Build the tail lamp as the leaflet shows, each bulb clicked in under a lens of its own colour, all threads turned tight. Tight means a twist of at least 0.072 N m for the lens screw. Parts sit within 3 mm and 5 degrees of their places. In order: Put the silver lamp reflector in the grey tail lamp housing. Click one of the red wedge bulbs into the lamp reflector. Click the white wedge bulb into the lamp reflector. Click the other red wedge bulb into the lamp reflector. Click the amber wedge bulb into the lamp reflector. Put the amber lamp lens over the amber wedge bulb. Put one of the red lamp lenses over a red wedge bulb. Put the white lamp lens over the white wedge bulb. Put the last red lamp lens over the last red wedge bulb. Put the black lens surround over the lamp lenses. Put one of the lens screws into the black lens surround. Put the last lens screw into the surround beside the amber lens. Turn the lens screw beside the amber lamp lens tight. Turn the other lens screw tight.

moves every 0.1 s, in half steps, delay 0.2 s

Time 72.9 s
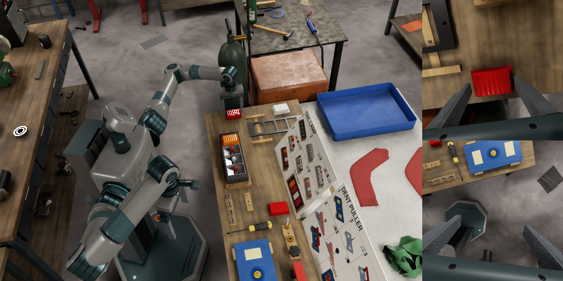C549 R450778410500600500474500404128e392751363 L497881636500600500401500487088e419828667

hold
hold
L498498499500502500460
L498498499500502500460
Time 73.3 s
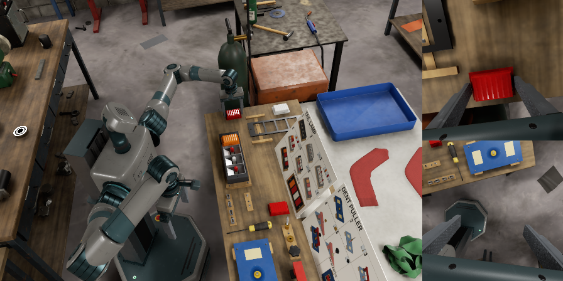C549 R450778410500600500474500404128e392751363 L497884636500600500401500487088e418828667

L499498497500500500460
L499498497500500500490
L499498497500500500490
L498498499500500500490
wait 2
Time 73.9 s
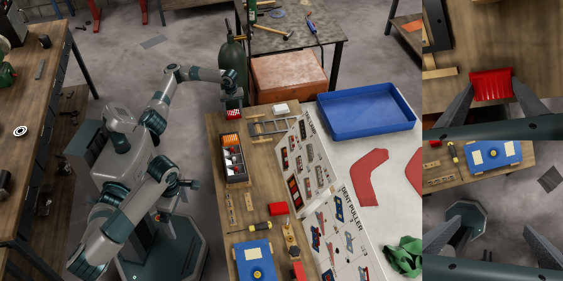C549 R450778410500600500474500404128e392751363 L497884636500600500401500488075e419828667

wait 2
L498468499
L497436495
L499398479
L495378456e546470494
L494386420e560460490
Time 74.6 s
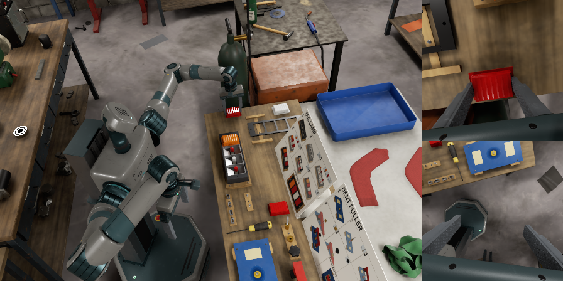C549 R450778410500600500474500404128e392751363 L497875635500600500401500488075e420827667

L492410388e572448486
L492444363e578438481
L490470350
L488488343
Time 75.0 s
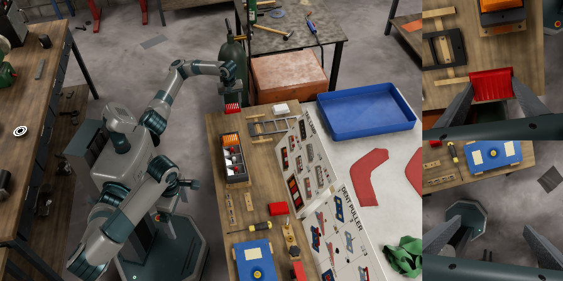C549 R450778410500600500474500404128e392751364 L496858617501600501401501488075e432818665

L489496341
L489500341e602422447
L489502341
L490504343
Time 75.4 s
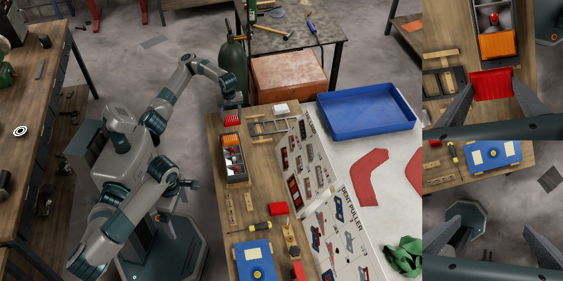C549 R450778410500600500474500404128e391751364 L495857590500600501401500488075e448806658

L489512353
L491526392
L493538437
L495532475
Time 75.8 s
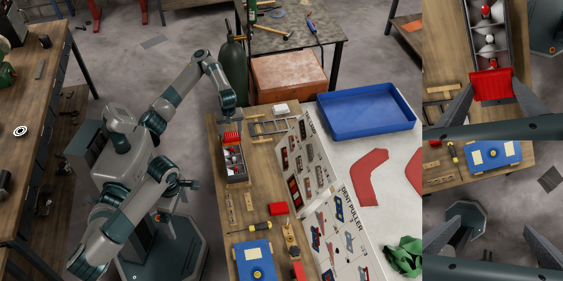C549 R450779409500600500474500404128e391751364 L493859564500600501401500488075e467794644

hold
hold
hold
hold
